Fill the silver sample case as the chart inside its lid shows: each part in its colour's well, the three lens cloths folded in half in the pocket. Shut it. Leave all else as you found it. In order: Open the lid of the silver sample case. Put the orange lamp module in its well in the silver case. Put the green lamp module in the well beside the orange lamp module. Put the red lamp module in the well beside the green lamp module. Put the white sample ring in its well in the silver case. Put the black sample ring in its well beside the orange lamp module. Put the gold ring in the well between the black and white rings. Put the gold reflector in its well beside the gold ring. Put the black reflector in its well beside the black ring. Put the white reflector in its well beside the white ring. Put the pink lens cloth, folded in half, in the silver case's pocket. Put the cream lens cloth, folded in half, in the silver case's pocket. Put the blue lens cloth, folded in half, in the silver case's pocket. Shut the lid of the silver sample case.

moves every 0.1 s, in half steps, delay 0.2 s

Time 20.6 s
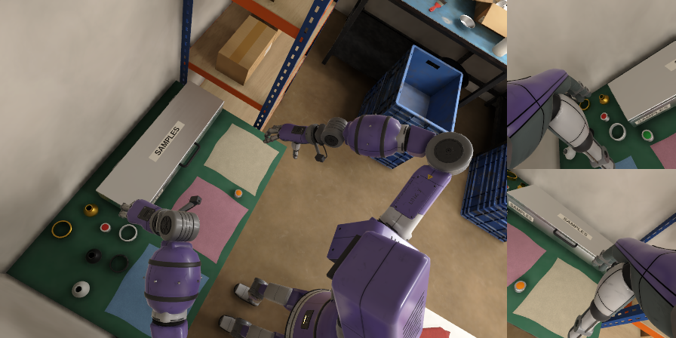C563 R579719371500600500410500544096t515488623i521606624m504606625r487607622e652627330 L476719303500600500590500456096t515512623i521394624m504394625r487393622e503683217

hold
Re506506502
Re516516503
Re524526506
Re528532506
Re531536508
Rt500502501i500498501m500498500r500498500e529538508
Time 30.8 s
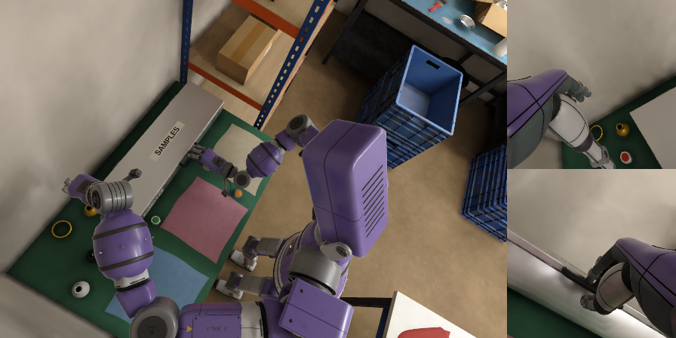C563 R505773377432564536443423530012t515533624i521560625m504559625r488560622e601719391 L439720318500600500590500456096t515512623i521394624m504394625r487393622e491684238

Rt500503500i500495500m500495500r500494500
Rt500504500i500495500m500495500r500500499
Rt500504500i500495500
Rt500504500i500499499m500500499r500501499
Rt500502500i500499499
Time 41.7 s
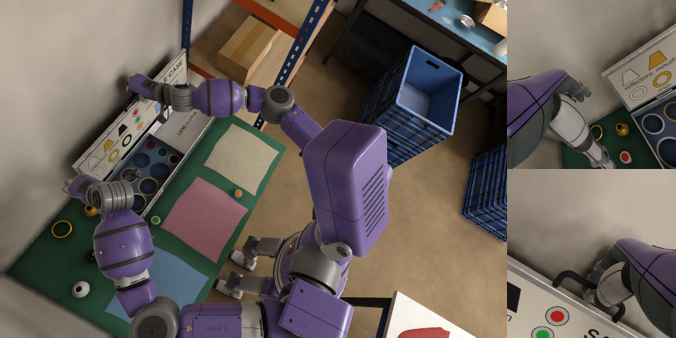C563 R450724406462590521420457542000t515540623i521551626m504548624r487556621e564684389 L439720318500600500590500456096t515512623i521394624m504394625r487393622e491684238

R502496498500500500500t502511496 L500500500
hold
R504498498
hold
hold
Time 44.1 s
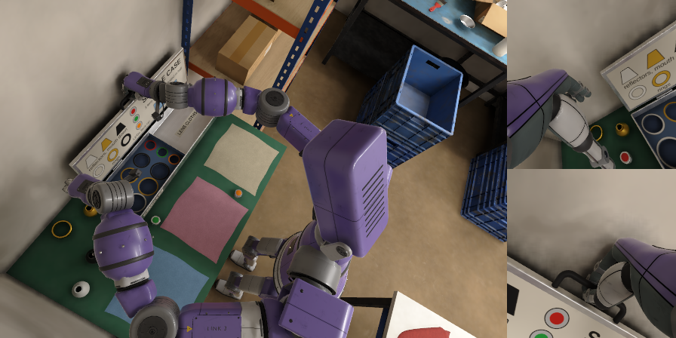C563 R447725408463591520420458543000t515540623i521550625m504547624r487555621e560684386 L439720318500600500590500456096t515512623i521394624m504394625r487393622e491684238

Rt500502500i500499500m500499500r500501500
R502502500t500499500i500501500m500501500
Rt500498500i499501500m500502500r500503500
R502502500t500498500i500501499m500503500r500503500
Rt500498500i500506501m500503500r500504500
Rt500494500i500506498m500510500r500506500
Rt500490500i500511498m500513500r500507500
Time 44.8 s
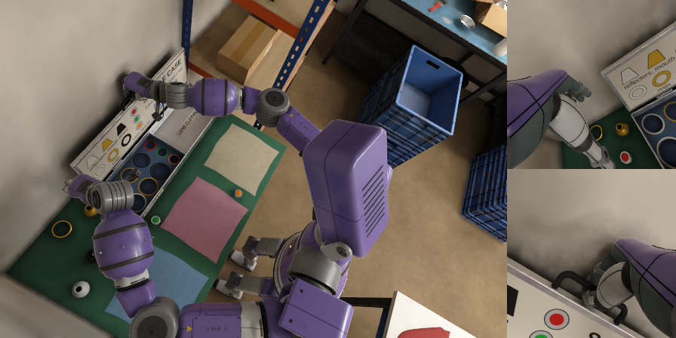C563 R448725408463591520420458543000t515538624i521550625m504549624r487558621e560684386 L439720318500600500590500456096t515512623i521394624m504394625r487393622e491684238

Rt500487501i500514500m500516502r500508500
Rt500485502i500508501m500519504
R496496502t500485502i500502501m500520504r500505501
R496494502t500484503m500520504
R496486500t500484503m499520504
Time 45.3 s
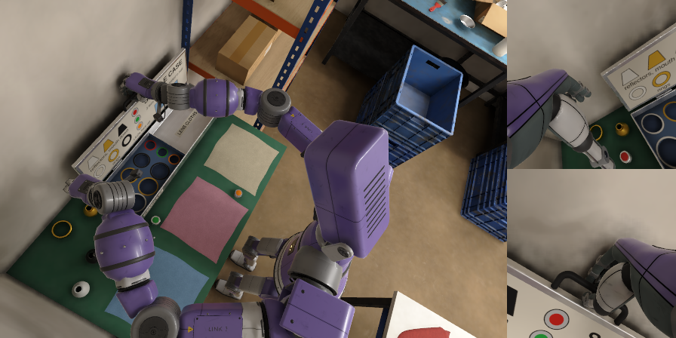C563 R449725407463591520420458543009t515535622i521564626m505554622r487565621e561684387 L440720318500600500590500456096t515512623i521394624m504394625r487393622e491684238

R498480500m499519503
R500474500t500488502m499518503r500497500
R500472500r500495500
R498474500t500498501r500495500
R498480500t500503500m500509501
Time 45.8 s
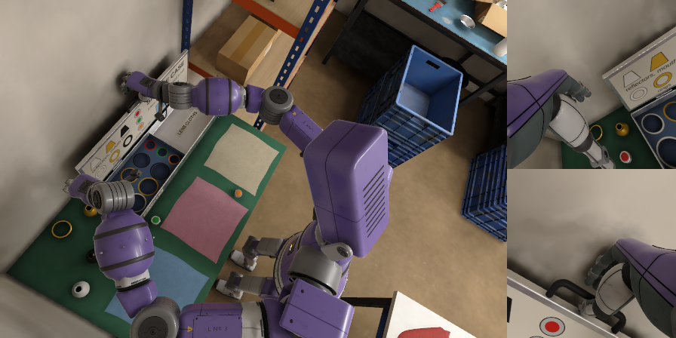C563 R450721407463590520420457543031t515519625i521562625m504567626r487567622e563683388 L439720318500600500590500456096t515512623i521394624m504394625r487393622e491684238

Rt500506500m500506501
Rt500508500m500504501
R496496500t500508499m500503501
Rt500508499m500501501
Rm499500500
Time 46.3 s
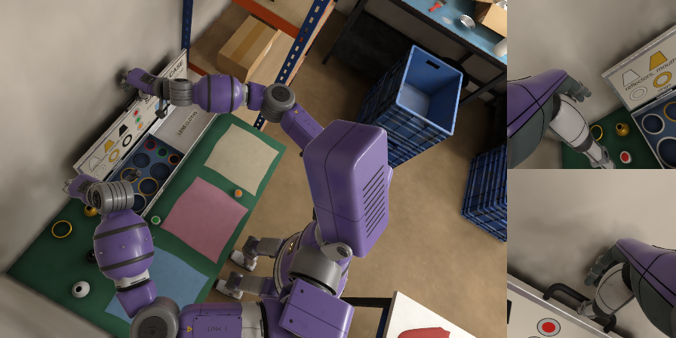C563 R450718406463591520420458543030t515521626i521562625m504570626r487563622e563681389 L439720318500600500590500456096t515512623i521394624m504394625r487393622e491684238

R500496498m500499500
R508490495t500501500m500498500
R521484489m500496499
R539480479498498498500t500502500m500495499
R552486472498496496500t500503500m500496499e544486531
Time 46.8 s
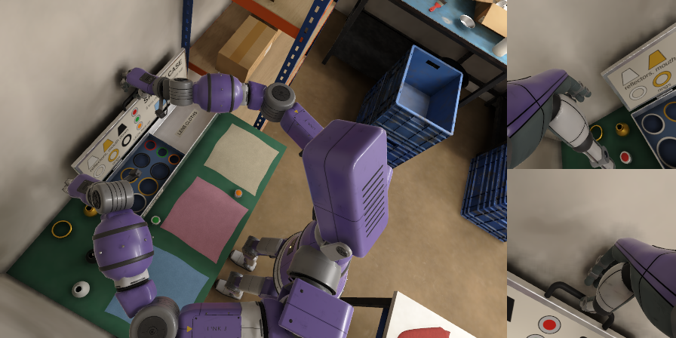C563 R451717406463591520420458543021t515529625i521562625m504567627r487563622e565681390 L439720318500600500590500456096t515512623i521394624m504394625r487393622e491684238

R560502466498496494500
R562520462495494492500
R561530460495494490500
R560532462495494490500m500499500
R560534462495494490500
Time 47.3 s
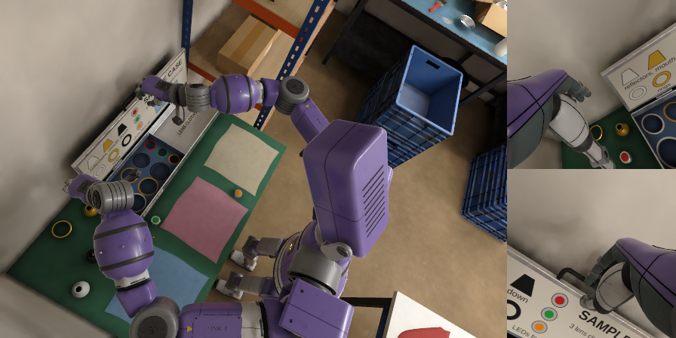C563 R464716398466592517417462541016t515531625i521562625m504563625r487563622e575680397 L439720318500600500590500456096t515512623i521394624m504394625r487393622e491684238

R562536462495492490500e539502515
R561536460495492490500e539500513
R560534462495494490500e537504512 L500500500
R560536464495492490500e535508510
R560538464495490490500e537508510
